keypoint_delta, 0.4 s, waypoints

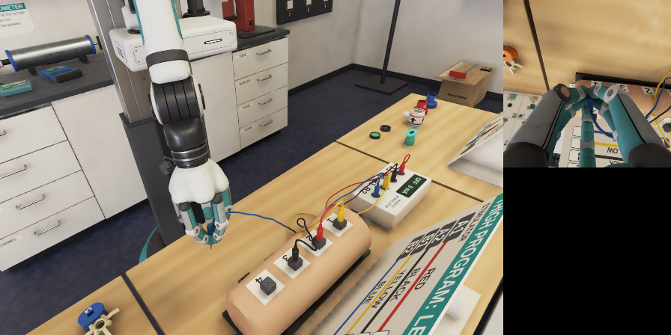R -103 425 391, 9 98 -20, 99 -11 -10, 8, tips 0 -12 148, 13 -1 148, 6 11 148, -6 9 147, -10 -1 146. Base. Camera 581, -3 58 82, 100 6 0

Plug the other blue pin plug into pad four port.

R561468441527499509507496495t500515491i491500496m496492495r503491495l508501496 B500500500
